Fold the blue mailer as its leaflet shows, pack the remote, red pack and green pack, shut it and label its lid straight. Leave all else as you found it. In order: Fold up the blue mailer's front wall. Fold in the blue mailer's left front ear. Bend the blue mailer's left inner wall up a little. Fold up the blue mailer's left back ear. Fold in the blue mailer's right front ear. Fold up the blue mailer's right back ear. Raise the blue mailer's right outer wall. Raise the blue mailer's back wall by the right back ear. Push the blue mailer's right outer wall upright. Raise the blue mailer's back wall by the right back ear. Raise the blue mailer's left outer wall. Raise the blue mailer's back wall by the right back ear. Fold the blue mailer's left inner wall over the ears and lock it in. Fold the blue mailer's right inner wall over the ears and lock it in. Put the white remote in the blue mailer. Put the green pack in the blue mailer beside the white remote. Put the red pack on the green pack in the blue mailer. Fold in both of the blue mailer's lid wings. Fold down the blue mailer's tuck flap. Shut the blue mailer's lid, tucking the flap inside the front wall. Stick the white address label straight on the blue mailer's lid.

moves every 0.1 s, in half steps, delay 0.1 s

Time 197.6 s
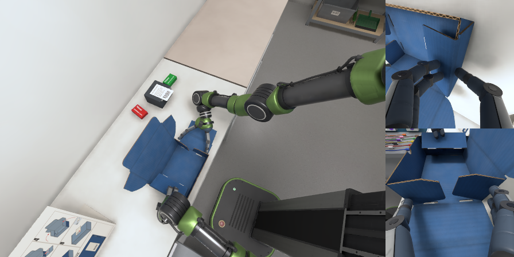C566 R496715329452547426414490550126t500424645i512575646m488575646e559634335 L469707268488586550457541420022t500517645i512475646m488482646e551647202

R502500501501502503500 Lt500498499i500504499m500502499
R502502505503504506500
R502502508503508511500
R501502510504510514500 Lt500497499i500505499m500503499
R503502511506512515500
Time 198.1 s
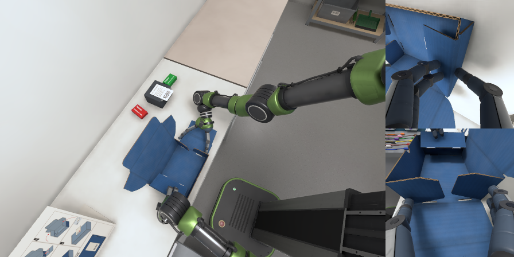C566 R496716330449546427415487551126t500425646i512574646m488575646e560635334 L469707268488586550457541420021t500517644i512475646m488483646e551647201

R505500512508514515500
R510498510508516514500
R514494508510518515500
R523492503511520513500
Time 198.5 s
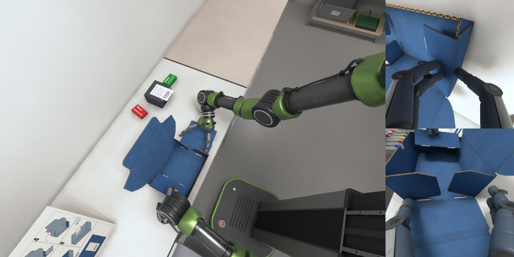C566 R496716332441544433420479556126t500425646i512574647m488575646e567638331 L469707268488586550457541420021t500517644i512475646m488483646e551647202

R534488496517520511500
R544486483520518504500
R549482465523516495500
R539478449524514486500
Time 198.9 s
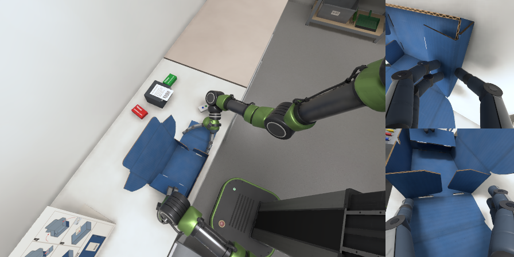C566 R500715332432546443428470562126t500425646i512574647m488575646e579644320 L469707268488586550457541420021t500517644i512475646m488483646e551647202

R521472432523512478500
R498468428521508475500
R479464429516506475500
R474468443511502479500
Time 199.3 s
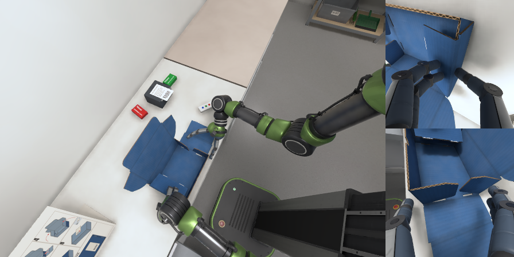C566 R504711324434559454429469563126t500425646i512574647m488575646e591647307 L469707268488586550457541420021t500517644i512475646m488483646e551647202

R481478464
hold
hold
hold
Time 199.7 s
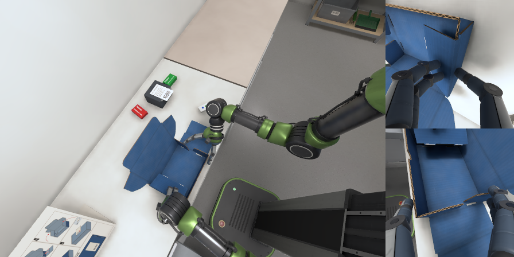C566 R501708317439568458426472562126t500425646i512574647m488575646e593647306 L469707268488586550457541420021t500517644i512476646m488483646e551647202

hold
R495504502496498495500
R491508504494496490500
R485510506492496489500
R483510507492496489500
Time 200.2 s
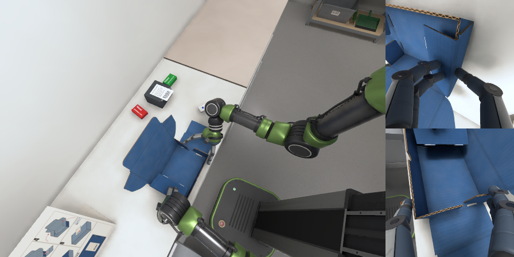C566 R500708317442568456425476561126t500425646i512574647m488575646e589646308 L469707268488586550457541420021t500517644i512476646m488483646e551647202

R485512503493498492500
R487512500
R492512493497502496500
R495510493t500501500
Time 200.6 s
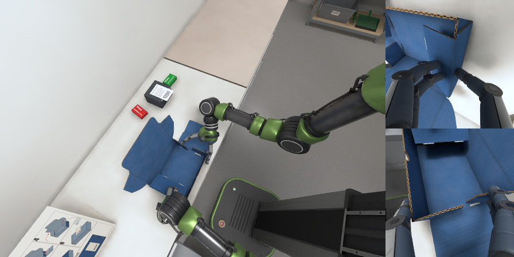C566 R498710317445569453423481561126t500424645i512574647m488575646e586646310 L468707268488586550457541420020t500517644i512476646m488483646e551647202

R499508493
hold
hold
R503502499500502500500
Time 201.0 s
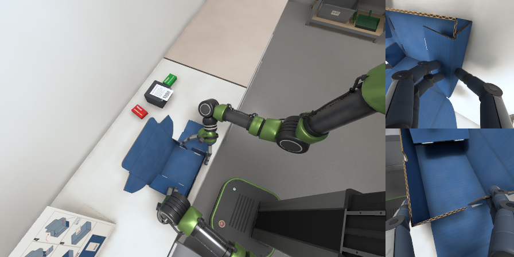C566 R497711317445569453424481562126t500425645i512575646m488575646e585646310 L469707268488586550457541420020t500517644i512476646m488483646e551647202

hold
Rm500499500
R501500498i500498501
Rm500498501
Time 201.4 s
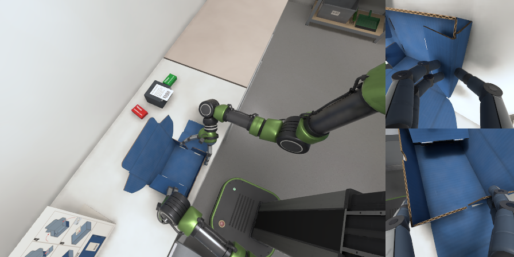C566 R497712317445569454424481563126t500425645i512575646m488575646e585646310 L469707268488586550457541420020t500517644i512476646m488483646e551647202

R501500498499502497500
R500502491497512496500
R499506481497524494500
R498508474498534492500i500499500m500497501
R497510471498540492500
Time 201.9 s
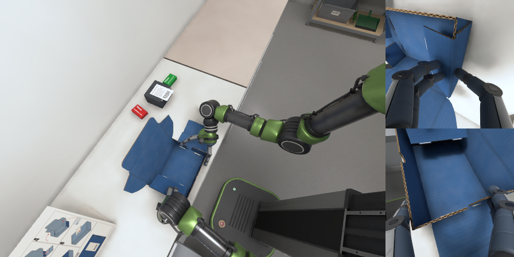C566 R497712316443570456427482566126t500425645i512574647m488575646e587646309 L469707268488586550457541420020t500517644i512476646m488483646e551647202

R496508473496542491500
R494508474496542491500i500501500
R490504476494542490500m500495502
R488502480495540493500i500502499
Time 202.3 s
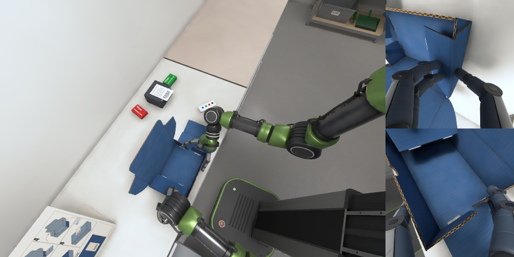C566 R496713312438572469442486580126t500425645i512572647m488576646e593647305 L469707268488586550457541420020t500517644i512476646m488483646e551647202

R490500485494530494500i500503499
Rm500494502
R497500496m500493503
R501500498498504499500i500504498
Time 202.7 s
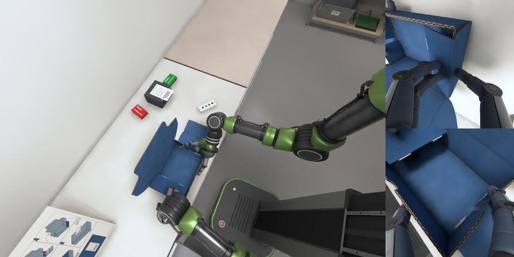C566 R494713310436574478457489589126t500424645i512572648m488576646e597647303 L469707268488586550457541419019t500517644i512476646m488484646e551647202

Rm500492503
Rt500501501i500505498
Ri500506498m500491503 L503502499497500501500
R501502498i500506497 L505512503486498504500
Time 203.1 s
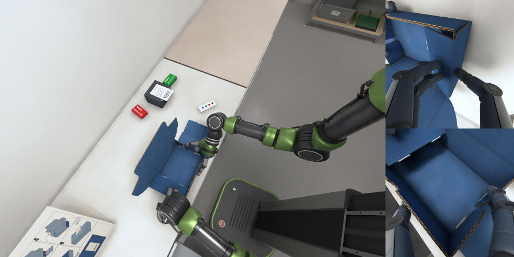C566 R494713310436574479458489590126t500424645i512572648m488576646e598647303 L469707268488586550457541419019t500516644i512476646m488484646e551647202

Ri500506497 L505524507473496508500
Rt500502501i500507497m500490504 L506534510462494511500
L508538511457494513500i500501500
Ri500508497m500489504 L506542510455496512500t500498500
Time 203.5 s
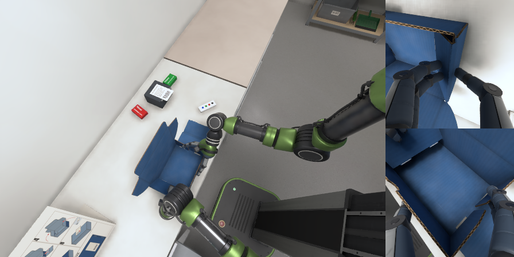C566 R494714310436574479458489590126t500424646i512572647m488577646e598647303 L469712268483592535458525413019t500516644i512479646m488483646e548647204

L506540510459498509500m500504500
Rm500488504 L503530506469500506500i500502500m500503500
Rt500502500i500508496 L503518504482500504500i500501500
R501502498m500487504 Lt500497499
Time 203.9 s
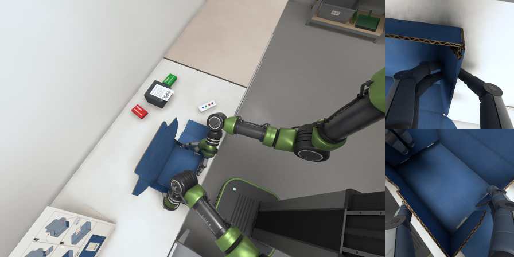C566 R494714310436574479458489590126t500424646i512572647m488576646e598647303 L469716269479596518458508410020t500518645i512479646m488482646e544647209

Ri500509496 Lt500498499i500499500m500503499
Rt500502501m500486505
Lt500499500
Ri500510496 Lt500496499i500502500m500505499
Rm500485505 L500502496t500489496i500508498m500511497
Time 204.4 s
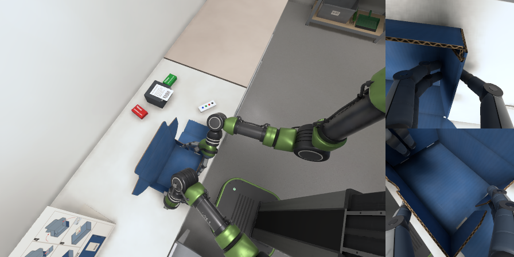C566 R494714310436574479458489590126t500425645i512573647m488576646e598647303 L469717269478596516458505410022t500518645i512478646m488481646e543646210

Rm500484505 L499502493t500486495i500510497m500512496
Lt500486495m500513496
Ri500510495m500483505 L500500496t500487495i500509497m500514495
Rm500483506 Li500508498
